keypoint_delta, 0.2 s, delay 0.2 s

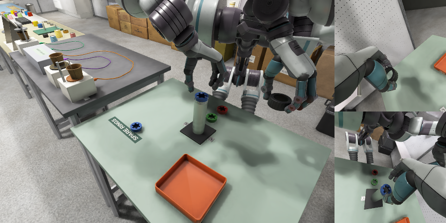R 110 330 568, 0 100 1, 95 0 31, 59, tips 22 18 153, 30 98 154, 6 98 154. L 312 319 453, 0 100 1, -55 0 84, 50, tips 21 -22 153, 29 -92 154, 6 -92 155. Camera 544, -2 61 79, 100 3 0

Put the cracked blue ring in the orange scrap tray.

R499536498513499504488499496t500508500i500492500m500492500 L500500500508500488491500513t501488499i500508499m500504499
